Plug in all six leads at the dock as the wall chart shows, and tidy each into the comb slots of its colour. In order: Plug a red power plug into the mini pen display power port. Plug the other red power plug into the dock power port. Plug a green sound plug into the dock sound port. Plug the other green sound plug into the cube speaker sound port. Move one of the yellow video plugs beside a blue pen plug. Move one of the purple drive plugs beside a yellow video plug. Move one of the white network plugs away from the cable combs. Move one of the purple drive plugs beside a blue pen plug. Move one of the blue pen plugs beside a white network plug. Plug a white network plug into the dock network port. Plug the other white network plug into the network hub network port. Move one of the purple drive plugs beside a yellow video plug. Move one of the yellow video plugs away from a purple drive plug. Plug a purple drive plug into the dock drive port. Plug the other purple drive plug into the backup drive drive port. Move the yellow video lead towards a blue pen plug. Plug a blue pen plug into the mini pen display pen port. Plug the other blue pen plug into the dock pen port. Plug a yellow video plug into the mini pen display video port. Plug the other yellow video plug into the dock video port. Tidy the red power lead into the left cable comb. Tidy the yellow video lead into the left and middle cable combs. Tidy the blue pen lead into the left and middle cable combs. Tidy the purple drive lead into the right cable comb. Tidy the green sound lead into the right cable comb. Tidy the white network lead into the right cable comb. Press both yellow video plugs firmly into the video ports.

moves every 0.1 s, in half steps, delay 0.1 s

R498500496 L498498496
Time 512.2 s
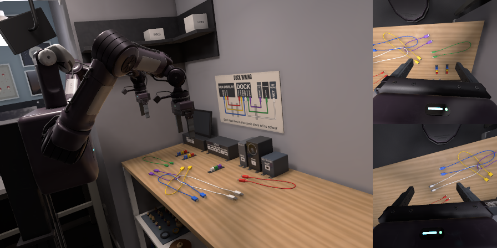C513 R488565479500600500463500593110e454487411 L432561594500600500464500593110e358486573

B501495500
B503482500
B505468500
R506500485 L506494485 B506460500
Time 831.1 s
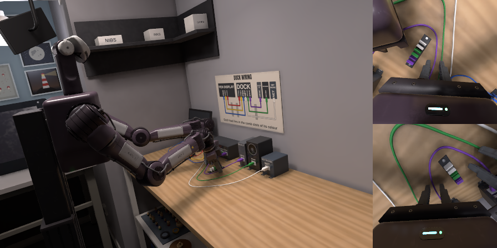C513 R521636548531594514510482598023e448594469 L509637573491598484413500549022e427579556

R498498498500500500476 L496498501500500498478
hold
hold
hold
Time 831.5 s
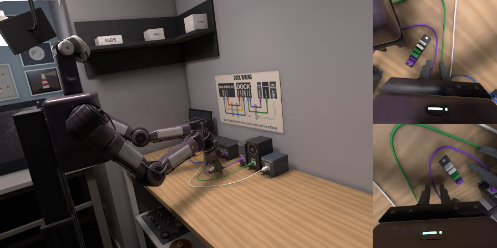C513 R521636548531594514510482598023e448594469 L509637573492598483413501549022e426579556

hold
hold
hold
hold
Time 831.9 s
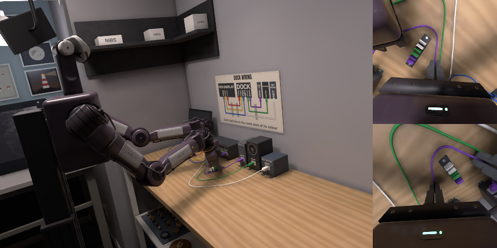C513 R522636548531594514510482598002e448594469 L509637573492598484413501549003e426579556

R498494498 L496494497
R498488498 L496488499
R502482498500502500500 L496480501502498500500
R505476495498506502500 L499474504504494498500
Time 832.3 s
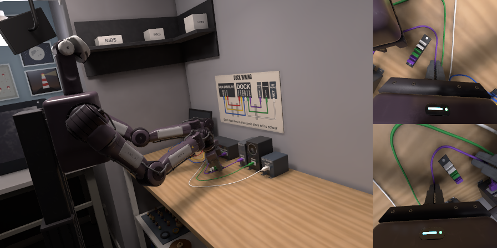C513 R521635548531594514510482598002e448594469 L509636573492598484413501549003e426579556

R515474490499510508500 L499476510505490495500
R525478487500514512500 L501480520507484493500
R532486486500518514500 L503486526509480493500
R536490485500520514500 L506490528511480493500
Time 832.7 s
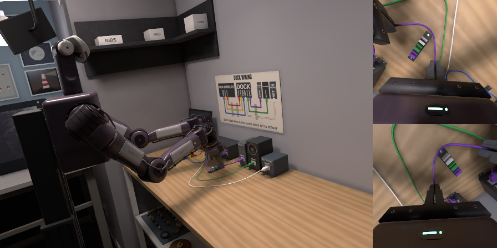C513 R525631546526596511518484597002e451591472 L509631576497599487409502542003e425581556

R535496487500518512500 L510496527509482493500
R532504496501514508500 L513504525507488495500
R526508501501508504500 L514506518506492497500
R518506502 L512508513
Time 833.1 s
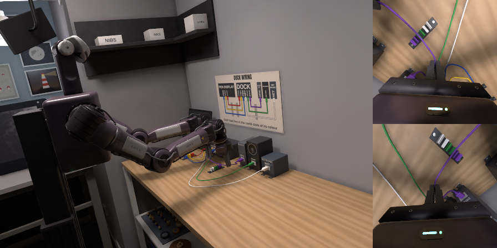C513 R533631544518598508532486594002e456583478 L512631582502600494405504530003e424581558

R510504499 L505506507
hold
L496498501
hold
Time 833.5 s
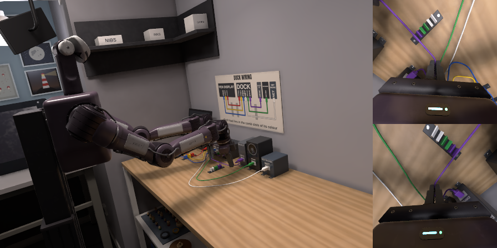C513 R536632545517598508533486593002e458580479 L514632583503600494404505528003e426578559

hold
R501506496 L496506502
R503512496 L496512502
R501516496 L496514501
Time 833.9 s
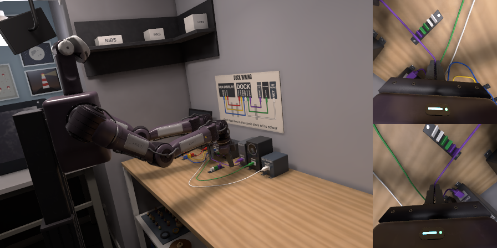C513 R536632545518598509533486593002e458580480 L514632583503600495404505528003e426578559

R501518496 L496516501
R499520494 L494520501
R499520494 L494520501
R499518494 L494518501
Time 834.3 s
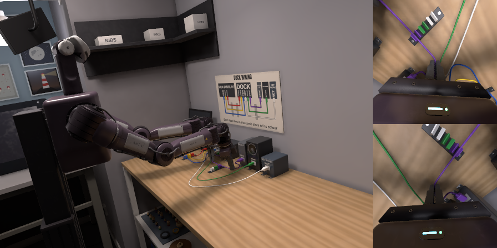C513 R536637546517598508533486593002e459579480 L515636583503600495404505528003e427578558

R499512494 L494512501
R495506493 L492506497
R489500493 L489502493
R491494493 L489498493
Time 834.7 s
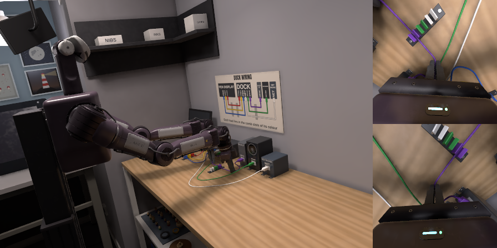C513 R536640546518598508533486593002e459580480 L515639583504600495404505528003e427578558

hold
R496496497 L494498499
hold
hold
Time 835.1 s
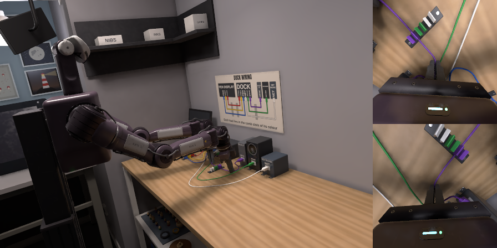C513 R535639545518598508533486593002e458581479 L514639583503600495404505528003e426579558

hold
hold
hold
R497498494 L496498499
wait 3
R498498496500500500530 L496498499500500500529
hold
hold
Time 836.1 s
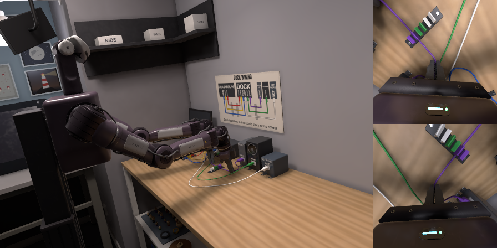C513 R535639545518598508533486593002e458581479 L514639582503600495404505528003e426579558

hold
hold
hold
hold
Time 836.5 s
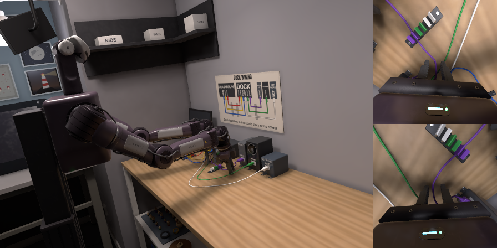C513 R535639545518598508533486593032e458582479 L514639583503600495404505528032e426579558

hold
R498492500 L496494499
R498486502 L498486496
R497472504 L501474496
R496458502 L501458496
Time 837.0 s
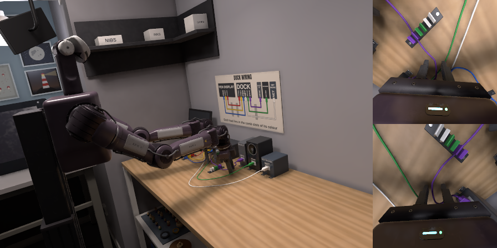C513 R535638545518598508533486593032e458581479 L514638582503600495404504528032e426579558

R492450499500500500486 L497450492502502500486
R485454492500496498500 L489452489504504499500
R477466479498490496500 L477466481508508499500
R467482466495482493500 L466486468514514498500
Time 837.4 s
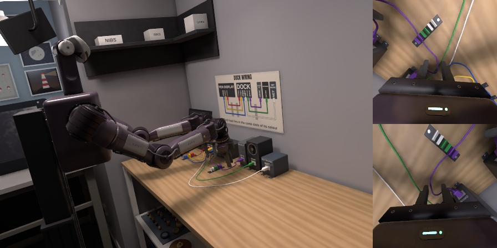C513 R534629545518598508532486594032e457582479 L514629581503600496405504530032e425580558

R458496457495478491500 L456502459518520498500
R456506453495476491500 L454510458518522498500
R463508460497480492500 L461512463516518498500
R472506471497486494500 L472510471510514499500
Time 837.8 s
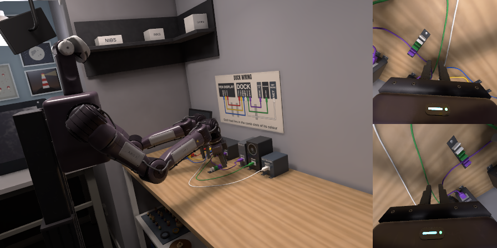C513 R526627537524597508516488598018e450593470 L505628573506600508410502543018e415591558

R484504484498490496500 L486506484506508499500
L493502495
hold
hold
